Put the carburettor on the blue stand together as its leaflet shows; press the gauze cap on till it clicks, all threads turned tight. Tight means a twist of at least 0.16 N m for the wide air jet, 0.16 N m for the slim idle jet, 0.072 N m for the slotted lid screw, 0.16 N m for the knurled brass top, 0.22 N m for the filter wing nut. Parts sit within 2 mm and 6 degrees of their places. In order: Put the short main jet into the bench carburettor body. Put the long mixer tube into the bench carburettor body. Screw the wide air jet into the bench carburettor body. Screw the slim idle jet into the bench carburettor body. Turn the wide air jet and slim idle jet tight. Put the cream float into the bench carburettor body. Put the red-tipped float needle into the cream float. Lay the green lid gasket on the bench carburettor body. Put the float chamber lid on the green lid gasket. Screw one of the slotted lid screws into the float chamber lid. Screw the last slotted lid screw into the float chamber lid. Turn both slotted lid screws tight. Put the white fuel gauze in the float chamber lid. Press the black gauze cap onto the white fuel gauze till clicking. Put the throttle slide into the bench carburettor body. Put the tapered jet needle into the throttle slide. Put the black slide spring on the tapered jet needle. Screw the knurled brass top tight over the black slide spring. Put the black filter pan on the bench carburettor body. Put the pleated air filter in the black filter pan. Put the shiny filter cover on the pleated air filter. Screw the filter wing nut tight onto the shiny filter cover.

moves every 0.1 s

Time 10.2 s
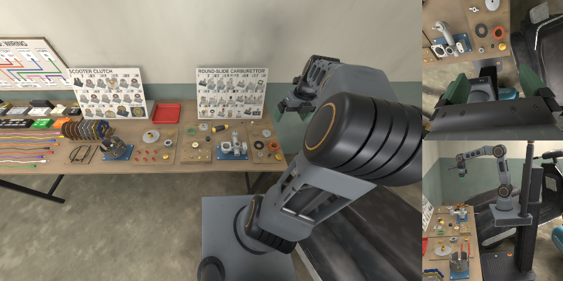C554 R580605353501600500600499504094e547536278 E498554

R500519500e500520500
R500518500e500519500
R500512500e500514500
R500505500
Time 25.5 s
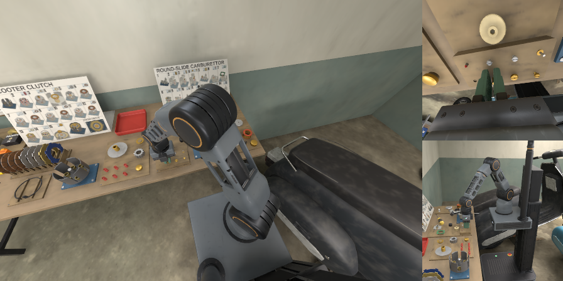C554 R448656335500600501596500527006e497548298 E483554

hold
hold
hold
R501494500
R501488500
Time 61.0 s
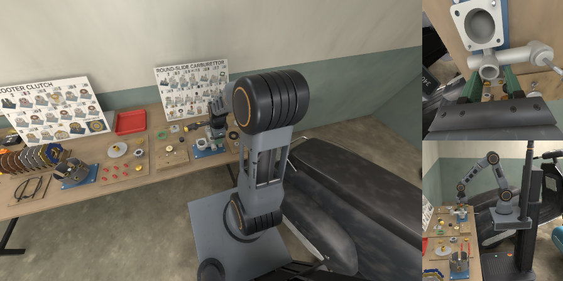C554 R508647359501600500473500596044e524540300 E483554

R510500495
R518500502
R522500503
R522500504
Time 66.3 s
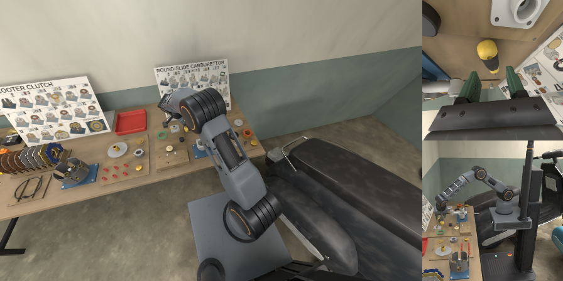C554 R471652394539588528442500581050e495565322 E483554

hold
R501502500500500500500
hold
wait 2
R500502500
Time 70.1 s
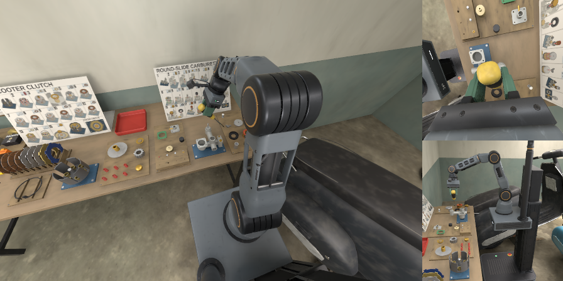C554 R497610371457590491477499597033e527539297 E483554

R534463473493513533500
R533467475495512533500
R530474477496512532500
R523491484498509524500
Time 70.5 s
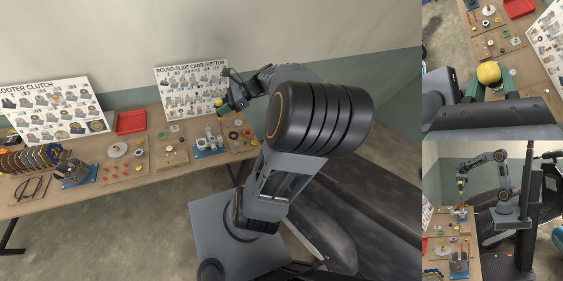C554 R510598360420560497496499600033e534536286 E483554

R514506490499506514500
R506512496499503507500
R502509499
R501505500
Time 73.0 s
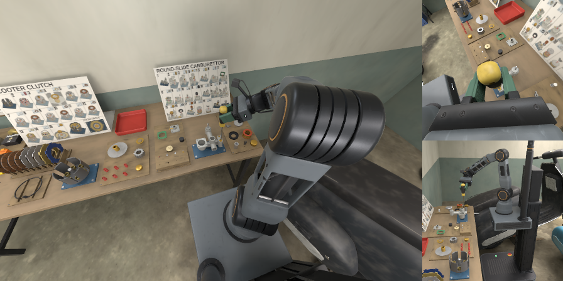C554 R512605358416554508510500600033e535536283 E483554

R499501500
R498501500
hold
R498501500500500500500
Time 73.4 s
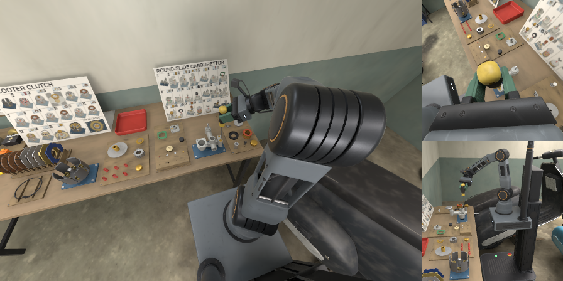C554 R512605358416554508510500600033e535536283 E483554

R499501500
R500501500
R501501500
R502501500
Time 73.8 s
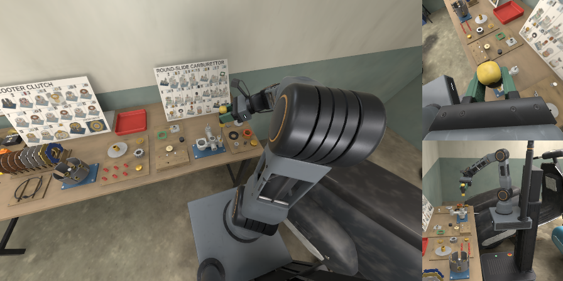C554 R512605358416554508510500599033e535536282 E483554

R501502500
R499503500
hold
hold
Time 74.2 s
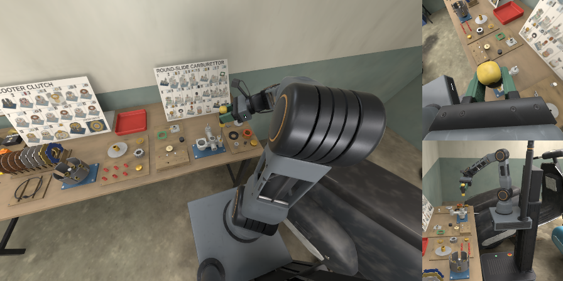C554 R512605358416554509510500599033e535536283 E483554

hold
R500499500
R500495500500499500500
R500494500
hold
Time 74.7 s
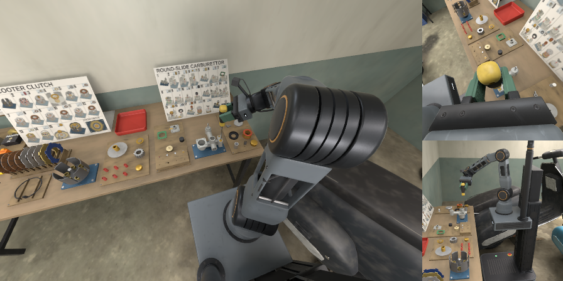C554 R512603357416554508509500600033e535536282 E483554

R500499501
hold
hold
hold
R501500500500499500500
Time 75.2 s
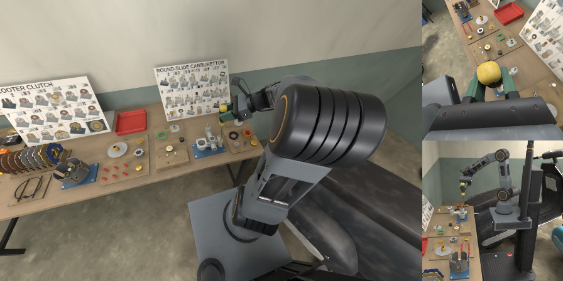C554 R512603358416554508509500600033e535536282 E483554

R501501500500496500500
R501502500500493500500
R501503499500491500500
R501504499500493500500
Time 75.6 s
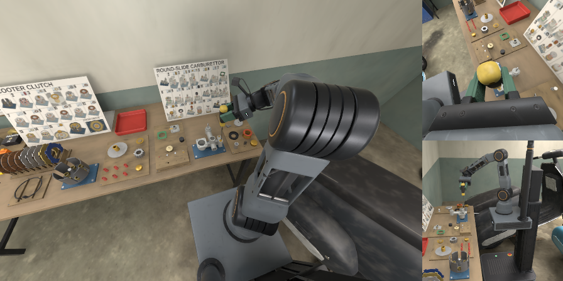C554 R512604357416554500500500600033e536536286 E483554

R500504500
R500505500
R500500500
hold
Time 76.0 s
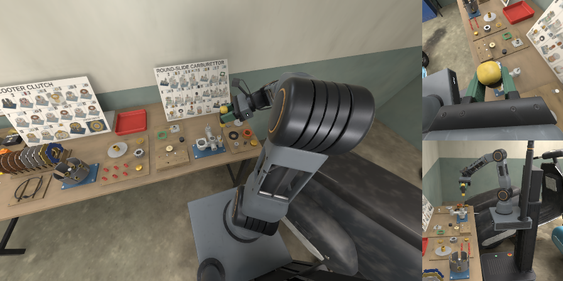C554 R512605357416554498498500600033e536536287 E483554

hold
hold
hold
hold
R500500500500507500500
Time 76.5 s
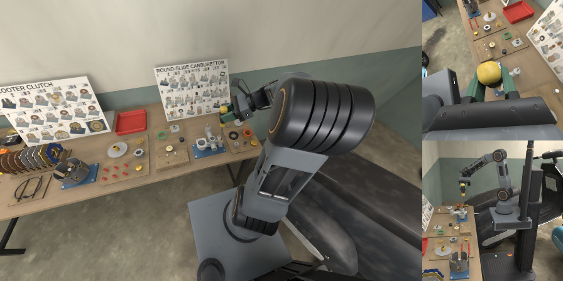C554 R512605357416554498498500600033e536536287 E483554

R500500501500512500500
R499500500500509500500
R497500501
hold
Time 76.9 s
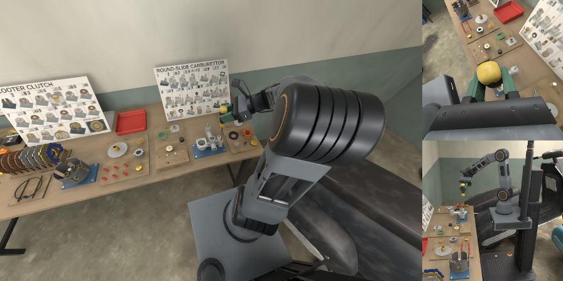C554 R512605358416554508509500600033e535536283 E483554

R498500500
R498500499
hold
R500500500
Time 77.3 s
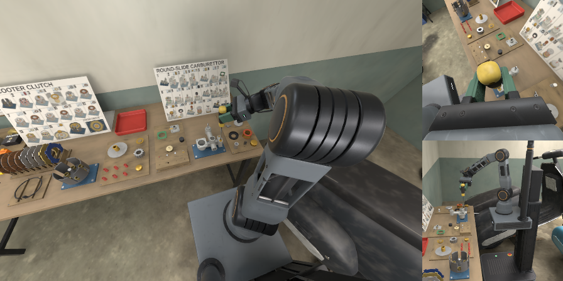C554 R511605358416554508509500600033e535536282 E483554

hold
R502500500
R502501500
hold
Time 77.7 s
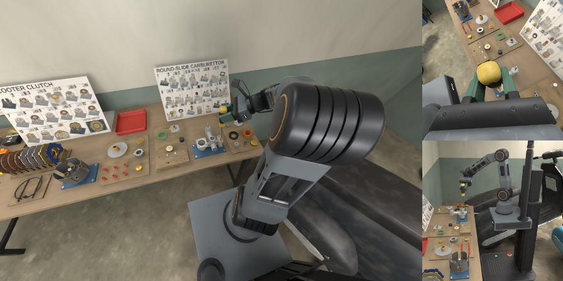C554 R512605358416554508509500600033e535536283 E483554

R499501500
R499501500
hold
hold
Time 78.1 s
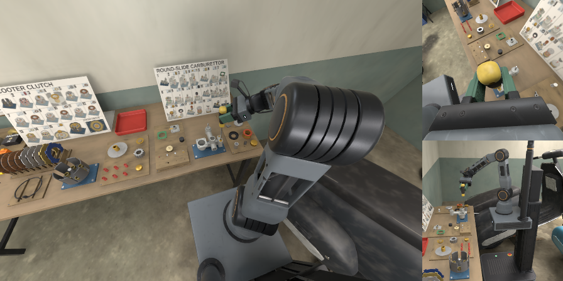C554 R512605358416554508509500600033e535536283 E483554

R500500501500506500500
R500501501500512500500
R499501500501514500500
R499501501500514500500
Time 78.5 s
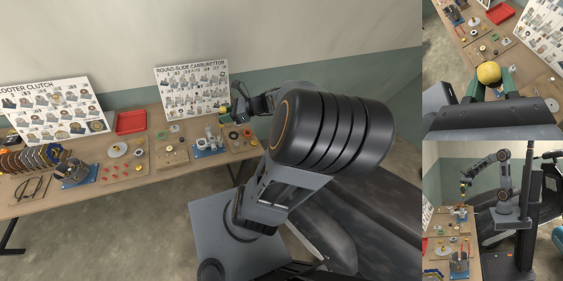C554 R512605358418554519523500597033e533535278 E483554

R499501501500514500500
R500501501500513500500
R500501501499509500500
R500501501499504500500
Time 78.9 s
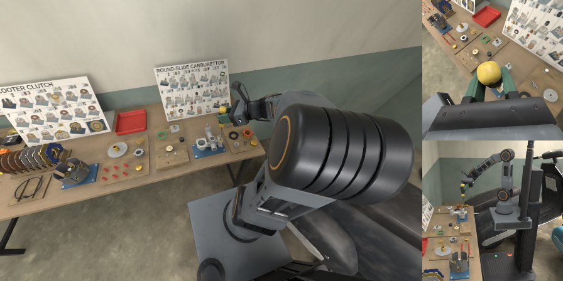C554 R512605358422554533539499592033e532535272 E483554

hold
hold
R499501500500506500500
R499500501500512500500
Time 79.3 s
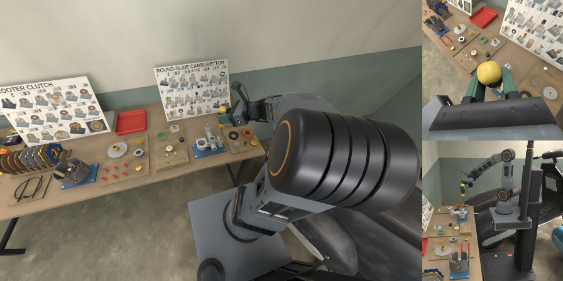C554 R511605358424554538544499590033e531535270 E483554

R499500501500515500500
R499500501499514501500
R500500501499509501500
R500500501499505501500
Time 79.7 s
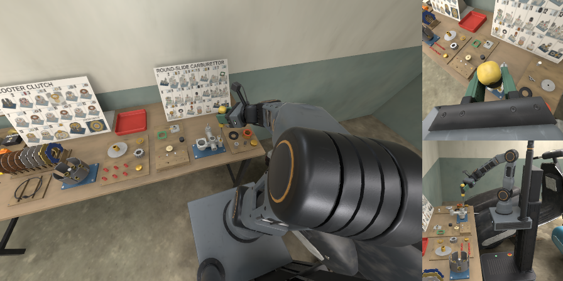C554 R511605358430553548556499583033e530535264 E483554

R500500500500499500500
hold
hold
hold
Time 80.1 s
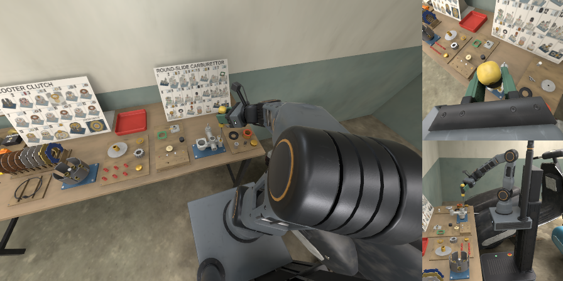C554 R511605358430553547555499583033e530535264 E483554

hold
R500500500500496500500
R500499500500493500500
R501498500500494500500
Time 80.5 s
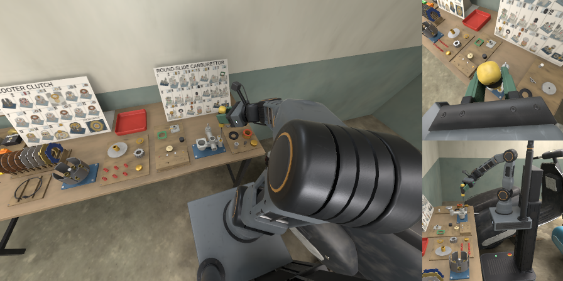C554 R511605358427553542550499587033e530535266 E483554

R500497500
R500496499
R500494500
R500494500
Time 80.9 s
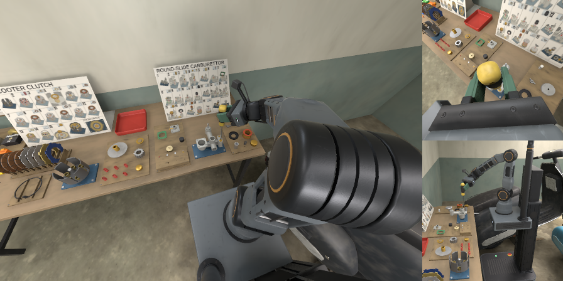C554 R511603358427554542549499587033e530535266 E483554

R499494501500499500500
R499492504500494500500
R498491507500487500500
R498494510500481500500
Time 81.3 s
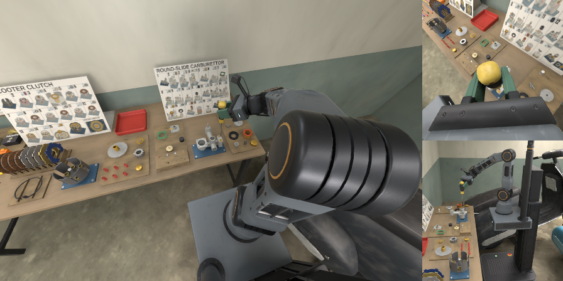C554 R511600360422554532537499593033e531535269 E483554

R497499512500478500500
R498506511500481500500
R499511508500486500500
R500510503500493500500
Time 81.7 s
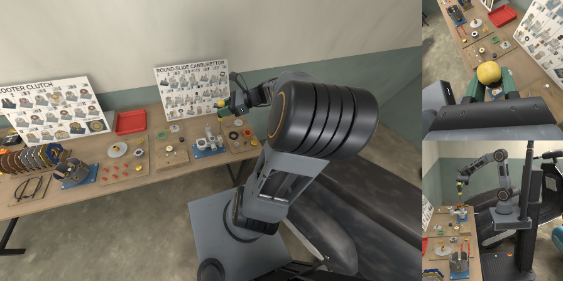C554 R510603364416554511513500599033e535536285 E483554

R500507501
hold
hold
R500500500
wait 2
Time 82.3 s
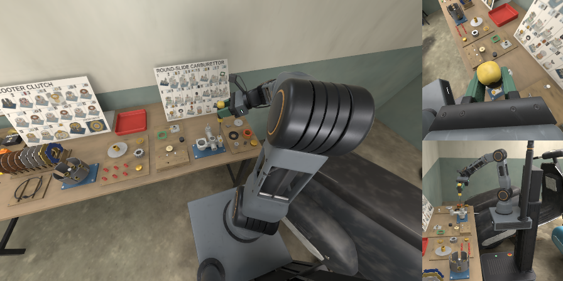C554 R510604364417554511512499599033e535536287 E483554

R502501499500499501500
R503501499500498503500
R502501500
R500501500
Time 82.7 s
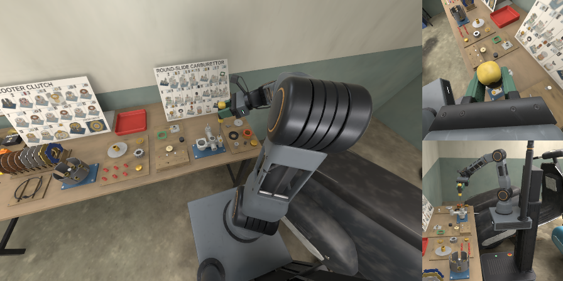C554 R511605364415552509511500599033e536537288 E483554

hold
R499500500
R499500500
R498500500
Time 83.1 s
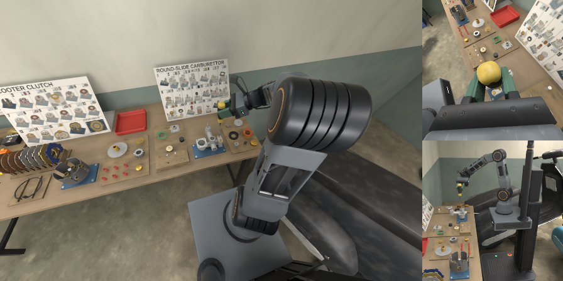C554 R510605364415552509511500599033e536537288 E483554

hold
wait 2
R501501500
R502501500
R502501500
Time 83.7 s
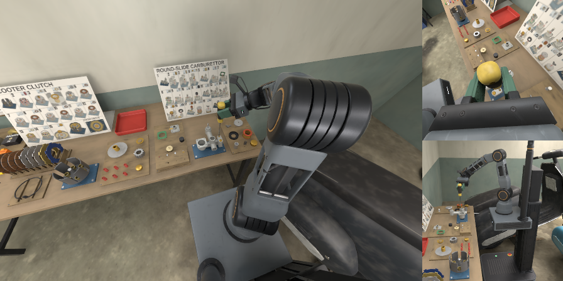C554 R510605364415551509511500599033e536537288 E483554

hold
R500502500
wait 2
R500500500
R501498500
